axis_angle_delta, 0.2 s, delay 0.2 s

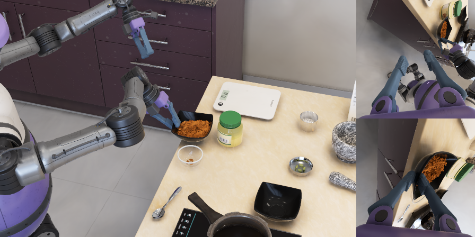R 616 -70 57, 46 -38 -80, 62 -51 60, 4. L 657 235 154, 8 -68 -73, 9 -72 69, 38. Camera 25 -1398 1326, 31 69 -65, 90 -44 -4

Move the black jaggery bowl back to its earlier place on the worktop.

right position: -1.8 -2.4 4.3; rotation: -0.67 -0.45 -0.60 0.8; gripper: 0.0
left position: 0.0 0.0 0.0
